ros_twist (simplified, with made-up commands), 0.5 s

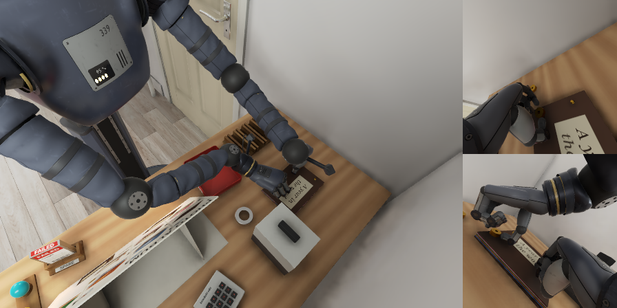R 572 123 21, 52 5 -85, 85 6 52, 0, tips 21 44 80, 17 51 125, 6 44 75, -10 40 66, -22 39 60. L 585 248 14, 1 -1 -100, -9 -100 1, 16, tips 17 -25 106, 17 -69 108, 7 -44 74, -10 -40 66, -21 -39 60. Base. Camera 575 -278 743, -25 51 -82, 87 49 3

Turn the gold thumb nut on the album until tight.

right_twist: {linear: {x: 0.000, y: 0.000, z: 0.000}, angular: {x: 0.00, y: 0.00, z: 0.00}}
right_gripper: {position: 0.000}
right_thumb: {thumb_x: 0.000, thumb_y: 0.000, thumb_z: 0.000}
right_index: {index_x: 0.000, index_y: 0.000, index_z: 0.000}
right_middle: {middle_x: 0.000, middle_y: 0.000, middle_z: 0.000}
right_ring: {ring_x: 0.000, ring_y: 0.000, ring_z: 0.000}
right_little: {little_x: 0.000, little_y: 0.000, little_z: 0.000}
left_twist: {linear: {x: -0.001, y: -0.002, z: 0.001}, angular: {x: 0.00, y: 0.00, z: 0.51}}
left_gripper: {position: 0.017}
left_thumb: {thumb_x: 0.000, thumb_y: 0.000, thumb_z: 0.000}
left_index: {index_x: 0.000, index_y: 0.000, index_z: 0.000}
left_middle: {middle_x: 0.000, middle_y: 0.000, middle_z: 0.000}
left_ring: {ring_x: 0.000, ring_y: 0.000, ring_z: 0.000}
left_little: {little_x: 0.000, little_y: 0.000, little_z: 0.000}
cmd_vel: {linear: {x: 0.000, y: 0.000}, angular: {z: 0.000}}
